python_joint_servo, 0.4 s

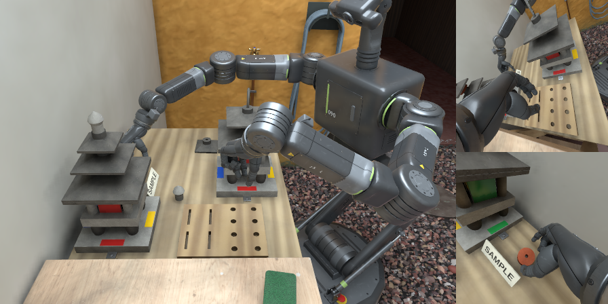R joints 98 31 -103 51 101 -40 28, 736 -223 41, 1 34 -94, 100 -6 -1, 42, tips 15 8 124, 15 86 126, 7 44 75, -10 40 66, -21 39 60. L joints 94 36 -59 77 108 -92 -44, 535 149 197, 0 0 -100, -1 100 0, 20, tips 15 -29 125, 23 -64 125, 7 -64 125, -10 -40 66, -21 -39 59. Torso joints 215. Base. Camera 857 695 700, -37 -74 -56, -89 45 0
right.servo_j([1.718, 0.540, -1.799, 0.882, 1.765, -0.705, 0.487])
right.gripper.move(0.042)
right.move_thumb(0.015, 0.008, 0.124)
right.move_index(0.015, 0.086, 0.126)
right.move_middle(0.007, 0.044, 0.075)
right.move_ring(-0.010, 0.040, 0.066)
right.move_little(-0.021, 0.039, 0.060)
left.servo_j([1.640, 0.632, -1.036, 1.339, 1.892, -1.605, -0.773])
left.gripper.move(0.020)
left.move_thumb(0.015, -0.029, 0.125)
left.move_index(0.023, -0.064, 0.125)
left.move_middle(0.007, -0.064, 0.125)
left.move_ring(-0.010, -0.040, 0.066)
left.move_little(-0.021, -0.039, 0.059)
torso.move(0.215)
base.move(0.000, 0.000, 0.000)

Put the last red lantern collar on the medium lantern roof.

right.servo_j([1.715, 0.539, -1.802, 0.888, 1.756, -0.697, 0.498])
right.move_thumb(0.016, 0.008, 0.124)
right.move_little(-0.021, 0.039, 0.059)
left.servo_j([1.640, 0.631, -1.036, 1.337, 1.892, -1.605, -0.773])
left.move_thumb(0.015, -0.029, 0.124)
left.move_middle(0.007, -0.064, 0.126)
